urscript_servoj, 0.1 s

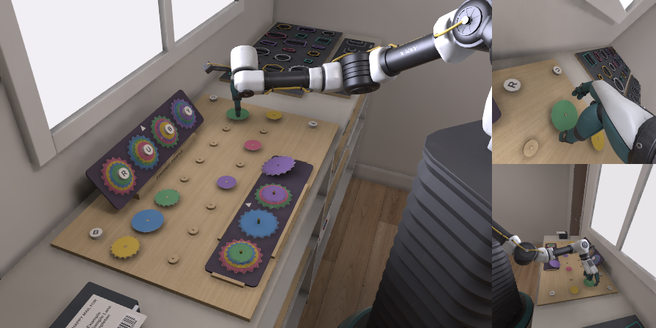R joints 16 48 64 9 -88 92, 343 -704 54, -1 0 -100, -34 -94 0, 82, tips 15 -2 125, 24 95 126, 6 95 125, -10 40 66, -21 39 59. Torso joints 382. Base. Camera 793 435 756, -31 -73 -61, -93 38 2
servoj([0.2861, 0.8444, 1.1140, 0.1514, -1.5434, 1.5994])
rq_move(37)
set_thumb([0.015, -0.002, 0.125])
set_index([0.024, 0.095, 0.126])
set_middle([0.006, 0.095, 0.125])
set_ring([-0.010, 0.040, 0.066])
set_little([-0.021, 0.039, 0.059])
set_torso([0.382])
set_base([0.000, 0.000, 0.0000])

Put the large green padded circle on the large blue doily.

servoj([0.2986, 0.8115, 1.0624, 0.1116, -1.4964, 1.5992])
rq_move(38)
set_thumb([0.015, -0.002, 0.124])
set_index([0.024, 0.095, 0.125])
set_little([-0.021, 0.039, 0.060])
set_base([0.000, 0.000, 0.0002])
